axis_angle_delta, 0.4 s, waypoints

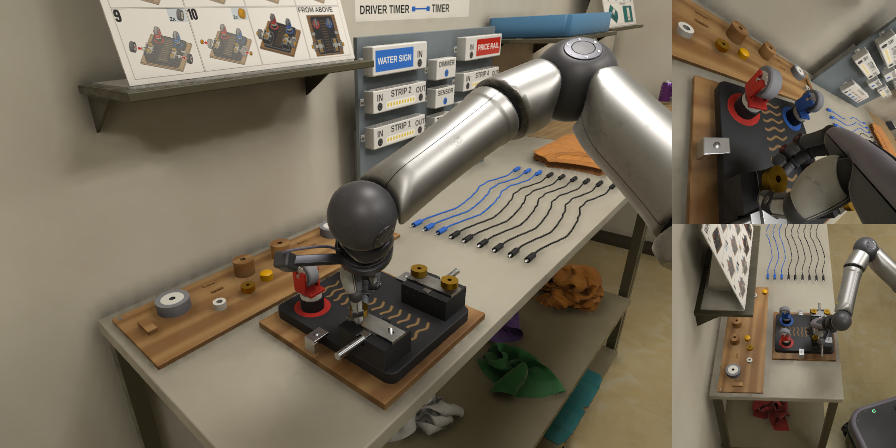R 449 -222 75, 0 0 -100, 34 -94 0, 26, tips 12 20 104, 19 59 105, 4 58 106, -9 36 47. Base. Camera 247 249 426, 40 -82 -40, -91 -42 -5

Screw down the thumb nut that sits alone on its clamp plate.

position: 0.1 0.0 0.0; rotation: 0.00 0.00 1.00 22.3; gripper: 2.8; thumb: 0.1 -0.1 0.0; index: 0.0 0.1 0.0; middle: 0.1 0.3 0.0; ring: 0.1 -0.2 0.7
